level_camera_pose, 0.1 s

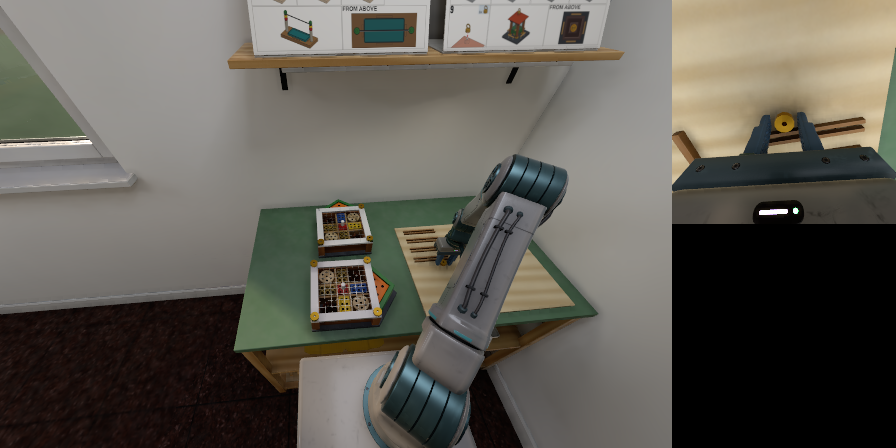R 416 748 522, 0 100 1, -100 0 1, 34. Base. Camera 773, 0 72 70, 100 0 0
R604687381500600501400500501034 B500500500

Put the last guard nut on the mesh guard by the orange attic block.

R604687381500600501400500501013
